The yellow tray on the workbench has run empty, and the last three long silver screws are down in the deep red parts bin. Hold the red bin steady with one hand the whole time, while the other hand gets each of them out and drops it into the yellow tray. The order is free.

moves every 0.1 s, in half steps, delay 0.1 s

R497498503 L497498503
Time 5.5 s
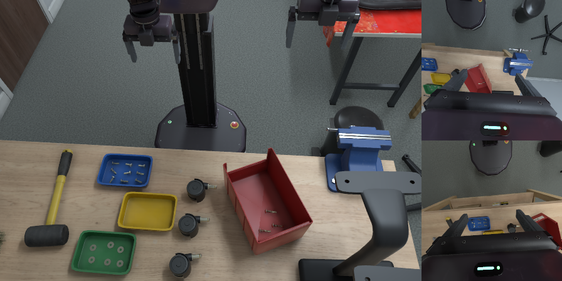C557 R457662422500600500600500491110e405555474 L555634400500600500600500491110e569565475

L499498504
L503498503
L511496505498498501500
R500500502 L521496505496498501500
L531496507493498503500
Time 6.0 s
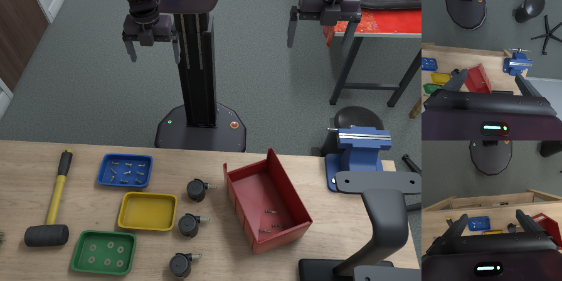C557 R457662422500600500600500491110e405555474 L556634401499600500600500492110e570565476

L539498509493496503500
L544500512491494504500
L550502514491496504500e526516531
L556506515491496504500e526518531
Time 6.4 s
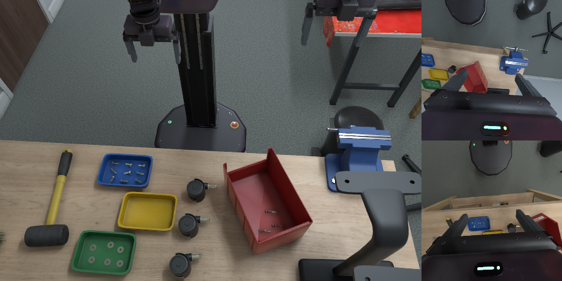C557 R457662422500600500600500491110e405555473 L565634402497600494600503494110e575569481

L556512517490496506500e532528532
L557520520490496508500
L555528521492498508500
L549538520492500508500
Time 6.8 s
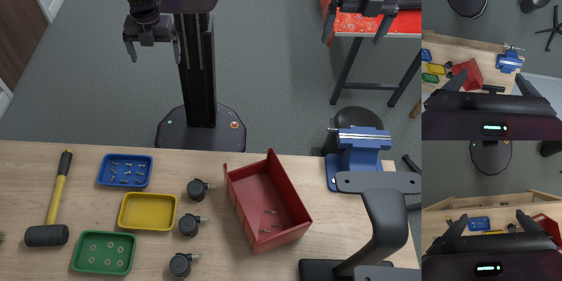C557 R457662422500600500600500491110e405555473 L578637405492599487600508497110e583575490

L543546516489502510500
L532554514491506510500
L521562509491508510500e536568513
L508568502491510510500e536576504
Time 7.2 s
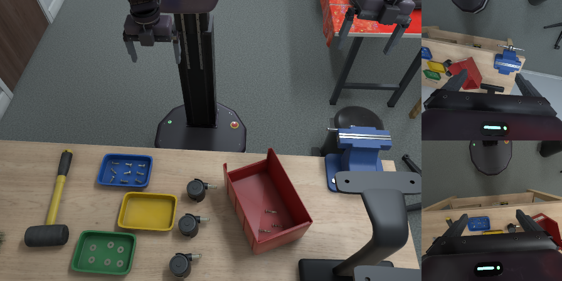C557 R457662422500600500600500491110e405555473 L588648408483597480599516494110e591587496

L493574494491514510500e531578497
L478576487492520508500e526576486
L462572479492524506500e522576476
L449568472492526506500e516572465
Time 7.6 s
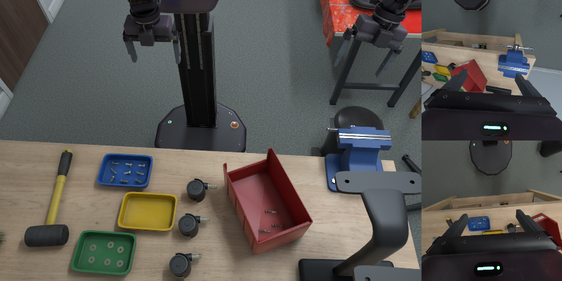C557 R457662422500600500600500491110e405555473 L589662407474594477596523484110e598604497

L436564466491530504500e511568455
L429556463490532500500e508562450
L419546458488536497500e500552440
L416536456489538495500e495542435
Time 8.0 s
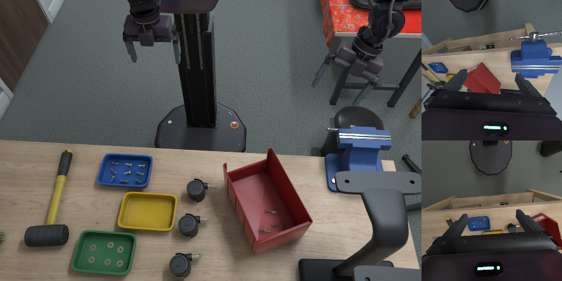C557 R457662422500600500600500491110e405555473 L577678400465591478589525462110e600618488

L414530457488538491500e489534432
L415520458487540487500e485526431
R497500503e505502495 L417512460485540484500e480508428
Re502506500 L423502461486540482500e477496431
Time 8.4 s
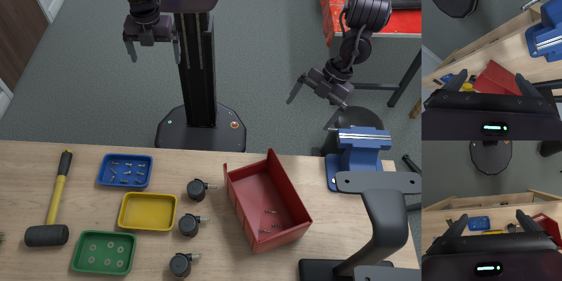C557 R457662422500600500600500491110e405555473 L556686388464591481573514433110e598626474

L433494464484538480500e476490435
Re503502497 L442490466483536476500e473482438
L450488468484536474500e472472444
L460484468486532474500e471468448
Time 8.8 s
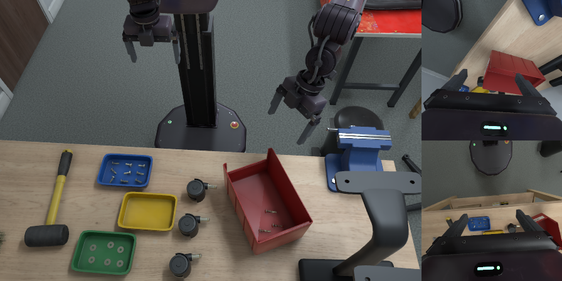C557 R457662422500600500600500491110e405555474 L543687380472594480553498415110e593623460

L470480470486528474500e470468454
L475478474486526474500e472462463
L481478477486524474500e474466469
L489474479486522474500e472466471
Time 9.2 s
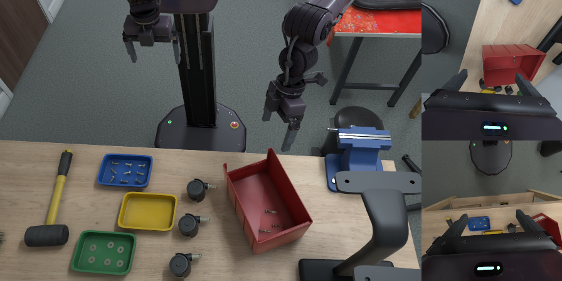C557 R457662422500600500600500491110e405555474 L534683372487596474526477406110e587616450

L492476480487518476500e476468478
L496476483490516479500e477466482
L497478485492512482500e477472482
L499480487491510486500e482478488
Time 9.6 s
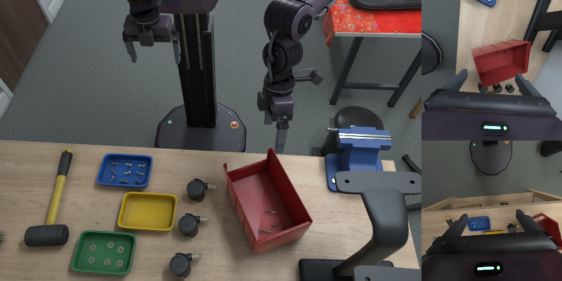C557 R457662422500600500600500491110e405555474 L533678367499594466506466406110e582608446

L500484492494508488500e487480493
L501486496496504491500
L500492498497502495500
hold
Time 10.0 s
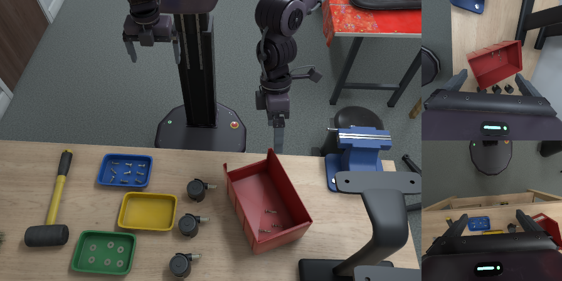C557 R457662422500600500600500491110e405555474 L533675365506592462498462408110e579604444

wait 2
L497498503
hold
L494496507
hold
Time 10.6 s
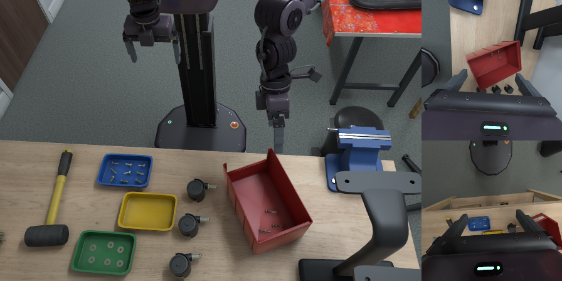C557 R457662422500600500600500491110e405555474 L533674364506592461497461408110e579604444

hold
hold
R505504495497506497500 L498504491502500499487
R514512485494512492494e491516469 L499514477506500499460
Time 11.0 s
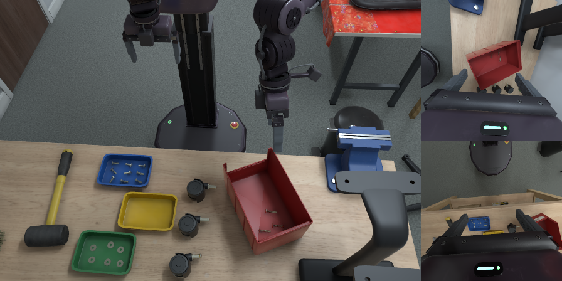C557 R457662422500600500599500490110e405555474 L533674365506592461497461408110e579604444

R523520471491518488500e479530448 L497526458512502501460
R530526458489522485489e483534443 L497534444515502499460
R536528453488526483500 L498536440515502497460
R537528457486528480496 L498532446515502499460
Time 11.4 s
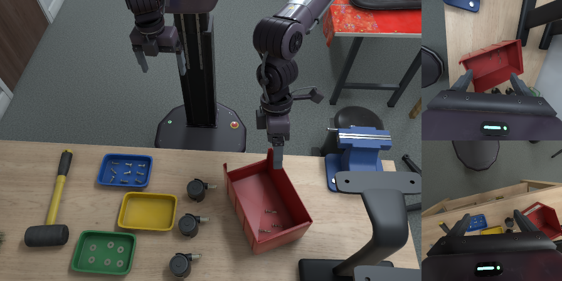C557 R463667414509599492596490476099e402560465 L533681354507595470496470405079e571604437

R538526462486528480500 L501522461510502500460
R539524464489528479496 L501512478506502499460
R537522466491528477500 L500504492502500499460
R535520465491528477496 L498500500500500500464
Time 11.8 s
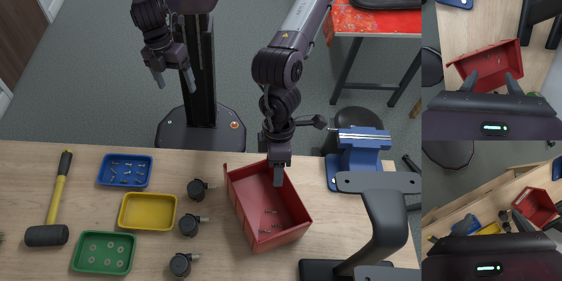C557 R472673405521596480586473457091e402566456 L533686346506597478494478403054e560607428

R533520465491528477500
R533518467493528478496
R532518468493528476500
R532516470493528476496
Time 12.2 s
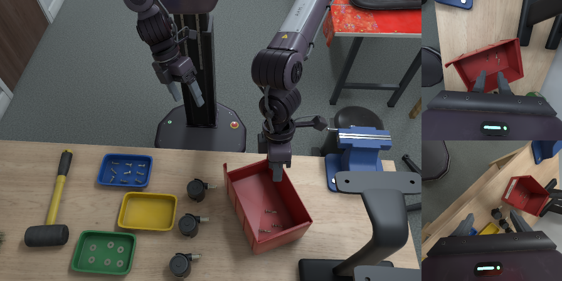C557 R479677397530591471571459444083e402573449 L533686345506597478494478403026e559607428

R529514472495528476500
R527514473496526474496
R526514475496526474500
R524512475498526475497
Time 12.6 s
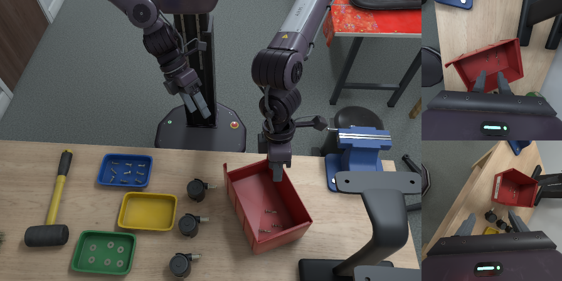C557 R487682390540582459546444431075e401580443 L533686345506597478494478403026e559607428

R524512477498526475500
R523510479498524473496
R521510480498524473500
R519510482498524473496e502536482
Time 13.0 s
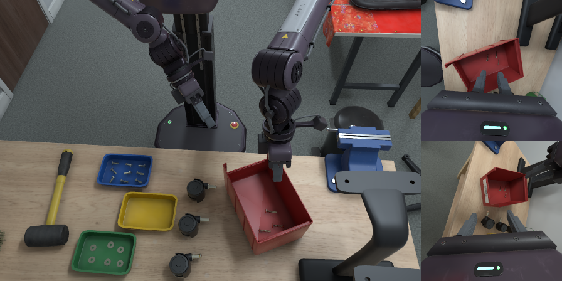C557 R492685384546573450520436425068e401589438 L533686345506597478494478403026e559607428

R518508484500524473500
R516506483501524471497
R516506485501524471500
R513508487501524471496
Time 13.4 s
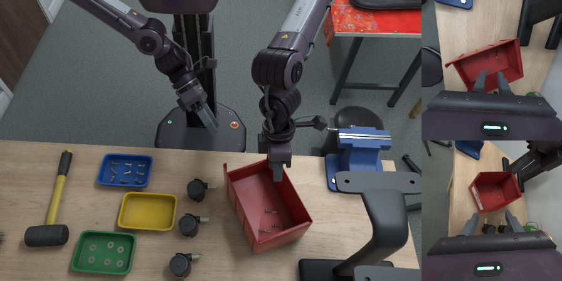C557 R497687379550563441492435424061e401596434 L533686345506597478494478403026e559607428

R511506486501524471500
R509506488501522471497
R507506487501522471500
R507506489501522471496
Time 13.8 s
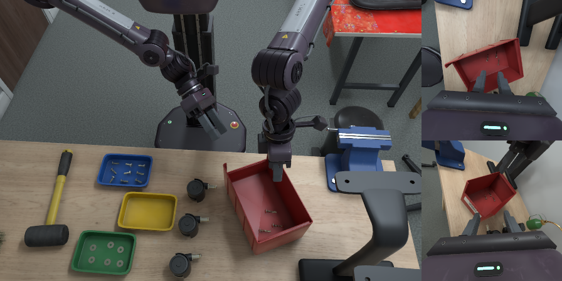C557 R500689376552553432465441427054e400606431 L533686345506597478494478403026e559607428

R506504491501522471500
R504506493501522471497
R501506494501520469500
R501504496501520469496
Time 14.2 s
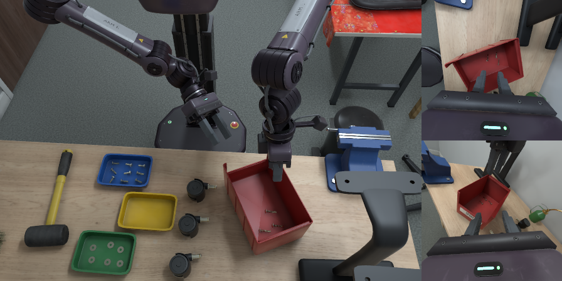C557 R501690374550543425444450434047e400615430 L533686345506597478494478403026e559607428

R499504496501520469500
R499506498501520469497
R496506499501520469500
R494506501501520469497
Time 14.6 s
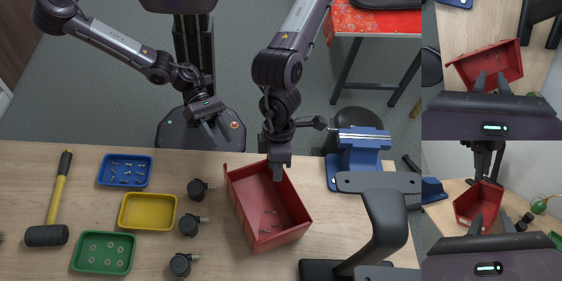C557 R501692372547533418424467443040e401623429 L533686345506597478494478403026e559607428

R494506501501520469500
R491506502499518469497
R491504504499518471500
R491504504500518473500
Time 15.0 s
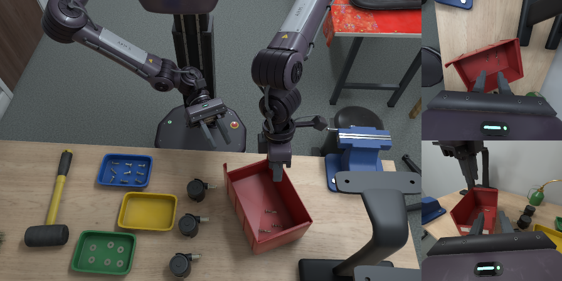C557 R500694372540522411410489457034e405629429 L533686345506597478494478403026e559607428

R493504503501512480500
R493502503499508485500
hold
hold
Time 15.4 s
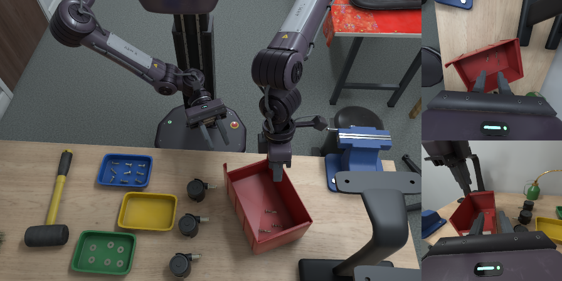C557 R499695372535518408406502465034e409632429 L533686345506597478494478403026e559607428

hold
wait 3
R497496505
hold
hold
